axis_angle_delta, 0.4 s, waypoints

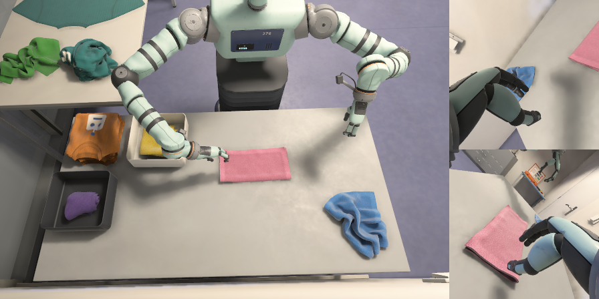R 519 -157 848, 1 27 -96, 4 96 27, 39, tips 12 14 105, 18 65 106, 4 66 106. L 465 288 971, -9 1 -100, -99 13 9, 39, tips 12 -14 104, 18 -66 105, 3 -65 105. Base. Camera 926 -114 1797, -42 -2 -91, 2 100 -3

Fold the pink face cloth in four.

right position: 0.3 0.8 -7.1; rotation: -0.95 -0.02 0.31 9.2; gripper: 4.0; thumb: 0.0 0.0 0.0; index: 0.0 -0.1 0.0; middle: 0.0 -0.1 0.0
left position: -0.1 -0.1 0.0; gripper: 3.9; thumb: 0.0 0.0 0.0; index: 0.0 0.0 0.0; middle: 0.0 0.0 0.0
